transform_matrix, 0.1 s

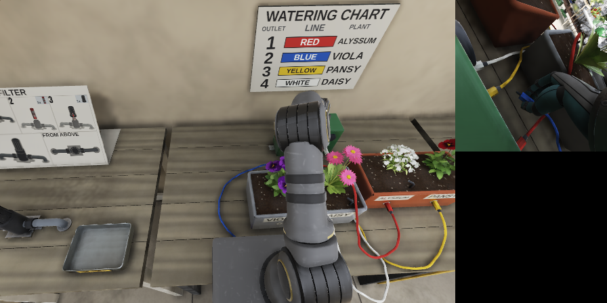R 445 -158 900, 22 13 -97, -93 -27 -24, 9, tips 13 30 104, 19 52 105, 5 51 105. Base. Head -3 53. Camera 14 155 1558, 60 -3 -80, -5 -100 0
matrix: 0.291 -0.932 0.216 0.445 -0.955 -0.268 0.131 -0.158 -0.064 -0.244 -0.968 0.900; gripper: 0.009; thumb: 0.013 0.030 0.104; index: 0.019 0.052 0.105; middle: 0.005 0.051 0.105
base: 0.000 0.000 0.000
head: -0.050 0.932

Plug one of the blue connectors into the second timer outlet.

matrix: 0.483 -0.848 0.217 0.449 -0.875 -0.469 0.115 -0.153 0.004 -0.246 -0.969 0.903; gripper: 0.000; thumb: 0.014 0.050 0.096; index: 0.018 0.041 0.101; middle: 0.005 0.042 0.100
